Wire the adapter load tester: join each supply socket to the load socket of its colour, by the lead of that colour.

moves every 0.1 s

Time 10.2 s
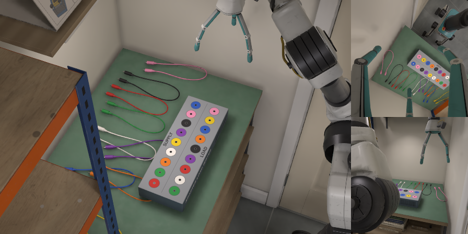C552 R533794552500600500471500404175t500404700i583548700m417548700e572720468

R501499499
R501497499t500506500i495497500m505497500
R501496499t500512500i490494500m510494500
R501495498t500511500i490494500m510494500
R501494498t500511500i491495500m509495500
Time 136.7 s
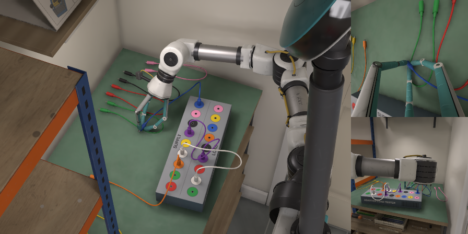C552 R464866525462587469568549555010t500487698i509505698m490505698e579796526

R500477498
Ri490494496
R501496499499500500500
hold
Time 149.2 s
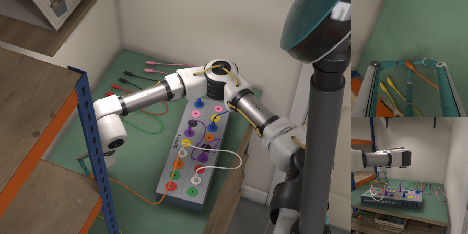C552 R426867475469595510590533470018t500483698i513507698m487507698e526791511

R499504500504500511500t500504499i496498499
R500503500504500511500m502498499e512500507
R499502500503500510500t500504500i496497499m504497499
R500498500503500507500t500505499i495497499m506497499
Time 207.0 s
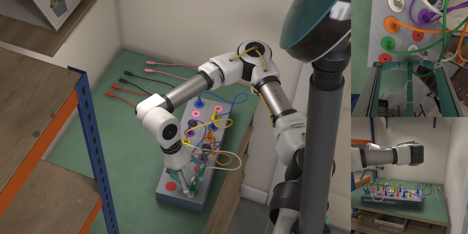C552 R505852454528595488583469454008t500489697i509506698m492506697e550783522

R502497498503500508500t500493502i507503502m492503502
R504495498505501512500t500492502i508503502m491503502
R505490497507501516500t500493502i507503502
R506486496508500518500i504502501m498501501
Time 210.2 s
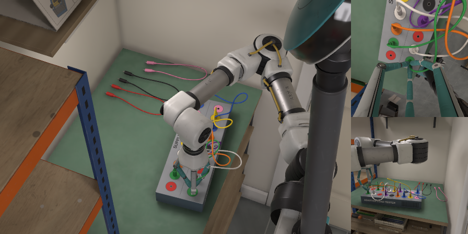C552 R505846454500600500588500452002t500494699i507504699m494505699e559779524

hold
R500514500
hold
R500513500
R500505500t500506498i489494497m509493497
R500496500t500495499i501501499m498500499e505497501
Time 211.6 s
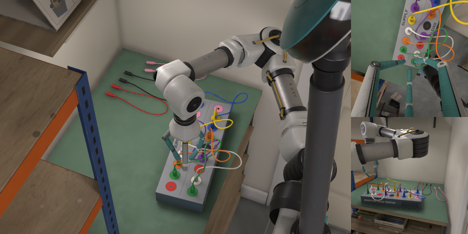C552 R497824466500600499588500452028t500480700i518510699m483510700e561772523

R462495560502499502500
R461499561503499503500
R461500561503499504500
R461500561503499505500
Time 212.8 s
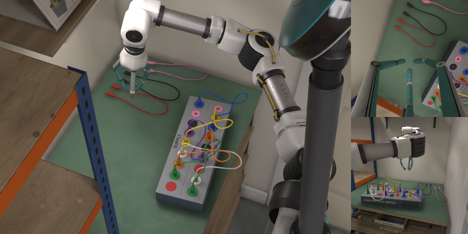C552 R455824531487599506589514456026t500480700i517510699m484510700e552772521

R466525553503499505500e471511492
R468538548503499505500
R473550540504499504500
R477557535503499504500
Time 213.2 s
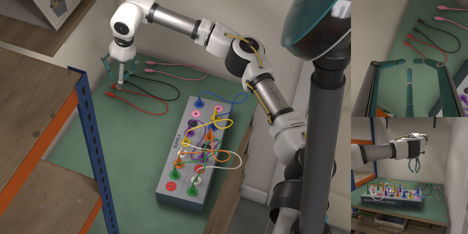C552 R443835549482598508588519458026t500480700i517509699m484510700e542777518

R480557529
R484551524
R488539518
R491528513502500501500
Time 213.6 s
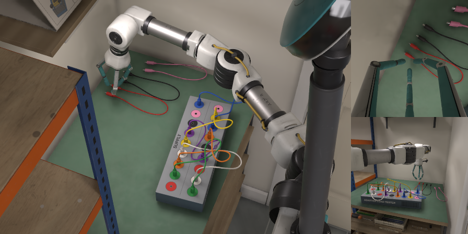C552 R437854559480598508588521458026t500480700i517510699m484510700e533785515

R495515507
hold
hold
hold
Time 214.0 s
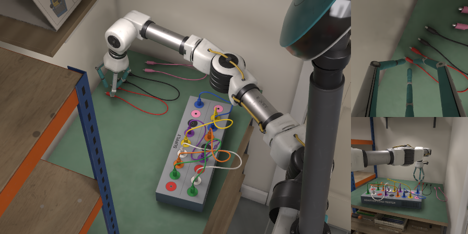C552 R435858562480597510588523459026t500480700i517510699m484510700e531787514

hold
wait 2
R502497497
hold
hold
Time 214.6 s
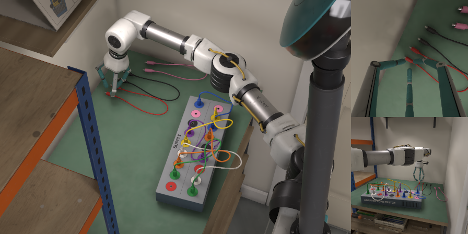C552 R435858561480597510588523459026t500480700i517510699m484510700e531787514

hold
hold
R500512498500498500500
R500524499500496500500
R500528499
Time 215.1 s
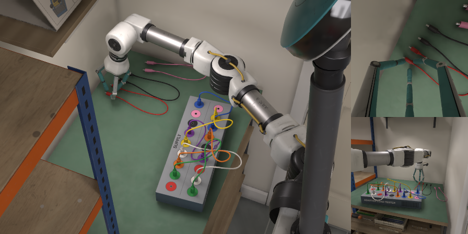C552 R435862561480597509589522460026t500480700i517510699m484510700e531789514

R500521500
R499510500
R498505500501500501500
R498504500501500502500t500500501
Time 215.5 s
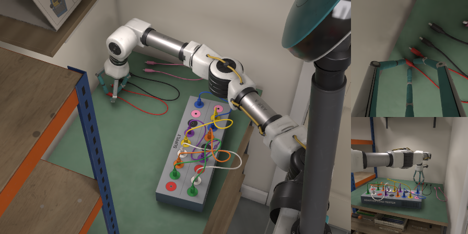C552 R434866562478597509589524462025t500482699i517510699m484510700e530792513

R499504500501500503500t500499501
R501504500501500503500
R502504500502500503500t500501501i498499500m502498500
R501505499503500505500t500502500i496498499m505497499
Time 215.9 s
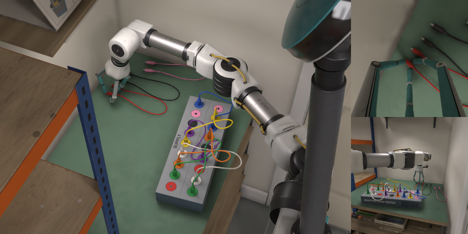C552 R433866562474596511588529463023t500482699i516509699m485509700e533792515

R500505500504500508500t500506498i491495497m509494497
R500505501504500510500m507496497
R500504501504500511500
R500503500504500510500i496497499
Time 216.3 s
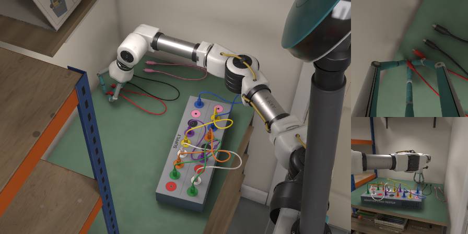C552 R432867563462591516584541464012t500486697i511506698m491505697e542794519

R500501499504500509500i497498499
R501498498503500507500
R501493498502500505500t500505500i495497499m505498499
R501483498t500506499i493496498m506497498
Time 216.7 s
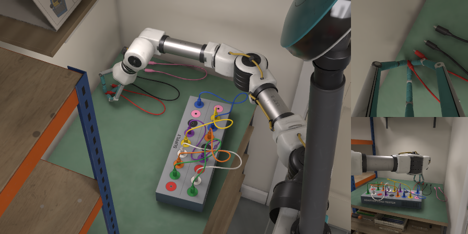C552 R432866563455587519580549466011t500487698i510506698m491505697e549795521

R501474498t500504499i495496498m505498499
R501476498t500504499i494496498
hold
Rm505498498
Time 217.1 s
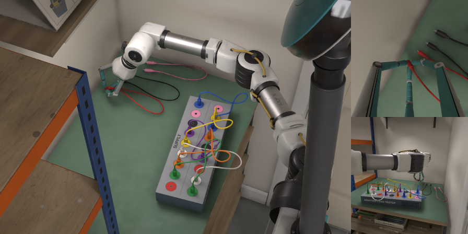C552 R432860563455587519580549466010t500487698i510506698m491505698e550792522

hold
Ri495495498
R502497497t500505498i493494497m507497497
R508492490t500510497i487491495m513494495
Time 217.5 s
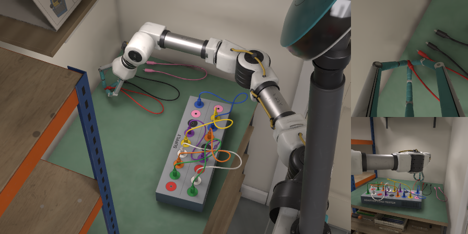C552 R432860563455587519580549466010t500488698i511506698m492504697e550792522

R516485481t500510496i486491494
R527474468498501500500
R536467459495503499500i485491494
R541463453490507497500t500509497
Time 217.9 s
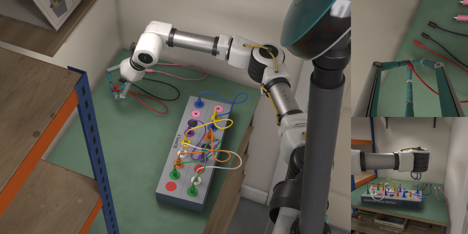C552 R441852552455588518579548463008t500489697i510506698m492504697e561789524

R543461452486510495500t500511497i483490493m515493494
R542461452482513492500t500513495i480488491m518492492e522485502
R542461452479514490500t500515495i478487490m520490491
R542461452478516489500m520491491
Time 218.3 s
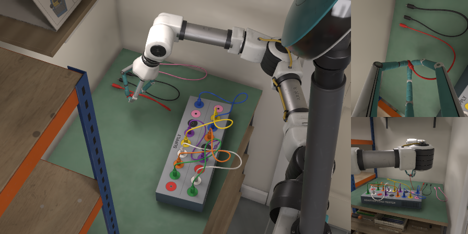C552 R456839535464593505575532442007t500490697i510506698m493504697e570784526

R542462451477517488500
R543466451477518487500
R544470450477518485500
R545478448478518484500
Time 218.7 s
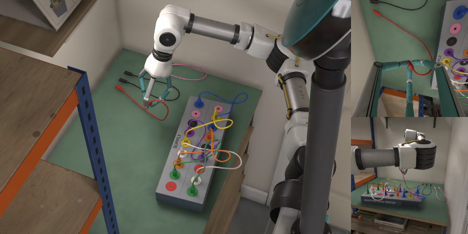C552 R472828517478596486563503422007t500490697i510506698m493504697e574781526

R546485447479518483500
R547492446481518483500
R548496445482517483500
R548498445484516483500
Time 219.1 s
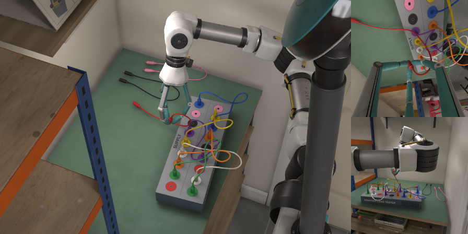C552 R490826498491594468543475413007t500490697i510506698m493504697e580782526

R548500445486514484500e526504499
R547507446489510487500t500516494i477487490m520488491
R545516448492507491500
R535529459495504495500
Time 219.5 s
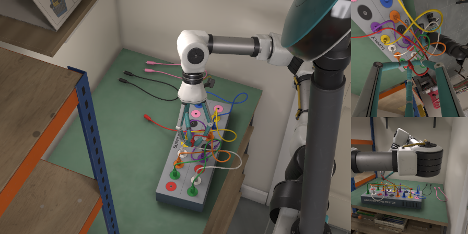C552 R506829479500591458527460413007t500490697i510506698m493504697e590784525

R524539472497502497500
R512539486
R505532494t500510497i485491494m513493495
R502519498
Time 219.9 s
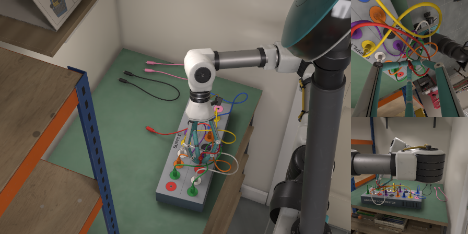C552 R511842474501590456526458413008t500489697i510506698m492504697e596787524

hold
Ri484490494
hold
hold
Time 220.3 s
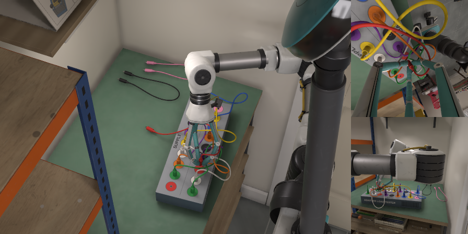C552 R511843474501590456526457413008t500489698i510506698m492504698e597788524

hold
hold
R499499499
hold
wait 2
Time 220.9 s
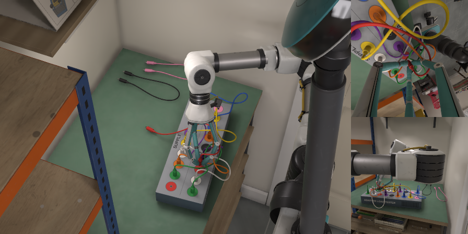C552 R511843474501590456526457413008t500489698i510506698m492504698e596788524

hold
R499507500501500498500
R498515501501500495500
R499518501
R500516500
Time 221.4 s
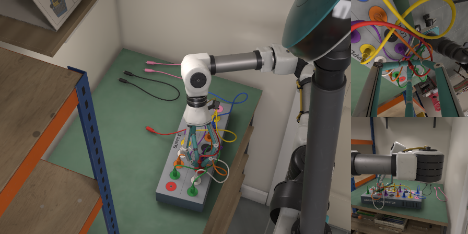C552 R510846475504590457524457413008t500489698i510506698m492504698e593788525

R501513500
R501511500
R500508500t500512496i483489492m516492493
Rt500513495i481487491m519490492
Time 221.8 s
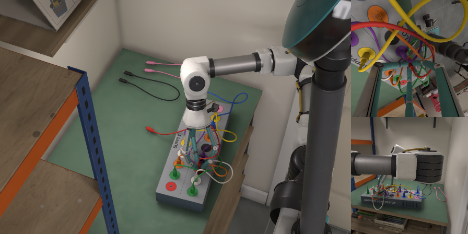C552 R510850475505590457524457413007t500491697i509508698m492504698e594789525

Rt500515495i479485490m521488491
Rt500515494i478484489m523487489
hold
Rt500512495i481485491m519489491
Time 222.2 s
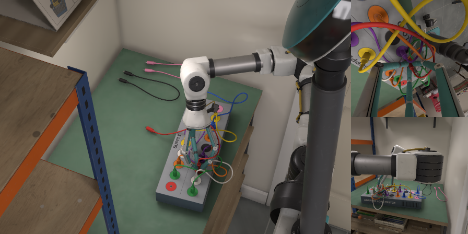C552 R510851475505590457524457413007t500492697i508509698m492504698e593789525

R501501499t500508498i486488494m514492494
R501499499501500500500t500506498i489489495m512494495
R501498498503500500500t500502500i493492497m508496497
R501498497506500501500t500496501i501497500m500501500
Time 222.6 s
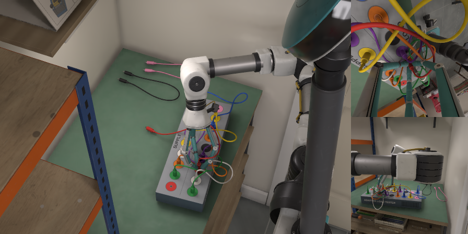C552 R510851475505590457524457413008t500491697i508509698m491504698e593789525

R502497495512499501500t500491502i507500501m494505501
R502495493518499502500t500491502i507500501m493505501
R502491490524499503500t500492502i507501501m494504501e484489502
R501487490528499504500t500495501m498501501
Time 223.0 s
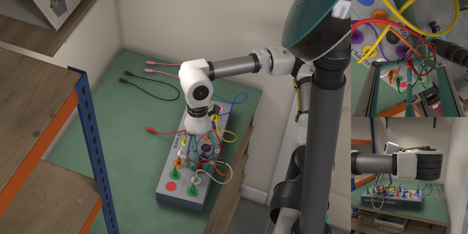C552 R510850475504596471525471408021t500483699i515508699m485509699e590787525

R501483491525499503500t500496501i503501501
R501482494518500502500
R501487496509500501500t500499500
Rt500501500
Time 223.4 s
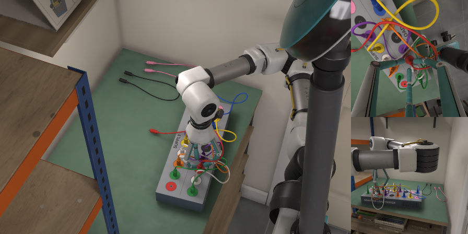C552 R510845474500600499526499403027t500479700i517509700m484508700e582783526

R501497498t500502500m500501500
Ri500501500
Rt500502500
Rm500502500
Ri499501500
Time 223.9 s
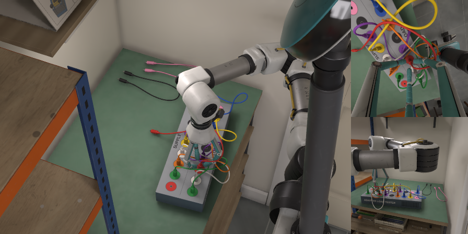C552 R511845474500600499526499404025t500482700i517509700m484509700e581783526

R501498498
R503493496t500500499i499500499
R505489495t500504500i497498500m503499500
R504489495t500506500i496497500m505497500
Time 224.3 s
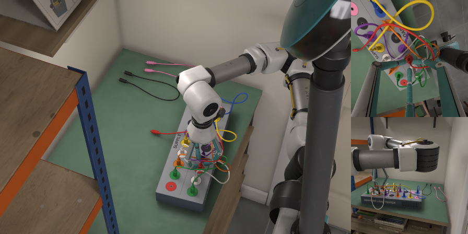C552 R511843474500600499526499404019t500485700i514508699m486509700e581782526

Ri496498500
R501497498t500501500i499500500m501499500
Rt500505498i494497498m506496498
Rt500502500i499499500m502499500
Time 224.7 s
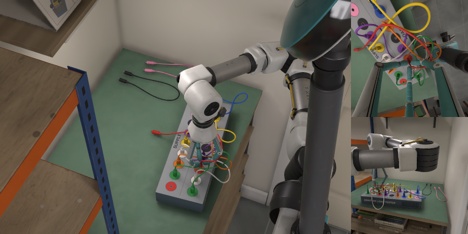C552 R512842473500600499526499404007t500491699i508505698m491505699e582782526

R501499498501500500500t500503499i498499499m503498499
R500501499t500506498i493496498m507496497
R500504499t500502500i500500501m501499500
R500505499t500502502i499500502m501499502
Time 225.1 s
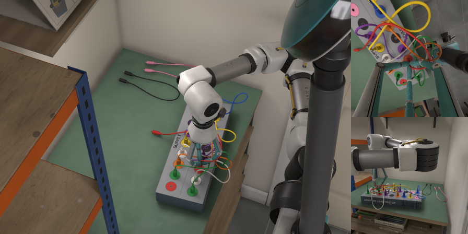C552 R512842473500600500526500404003t500493699i507504699m493504699e581782526

R500506500t500502501i503502501
R499507502t500504500m504498500
R498507504t500503499i496498499
R498509504t500506498i490494497m508495496
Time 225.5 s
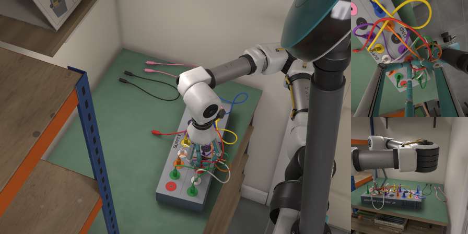C552 R511845474500600500526500404002t500496699i510505700m493504700e582783526

R499510503t500508496i485491494m512493494
R499514501t500509496i484491494m514492494
R500516500i483492494m515492494
R500514500i483492494
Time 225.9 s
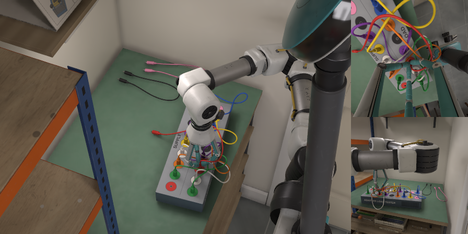C552 R511847475500600500526500404001t500497698i509503699m493502699e582784526

Rt500509497
Rt500508498i484493495m514494495
Rt500505499i488496497m510497497
hold
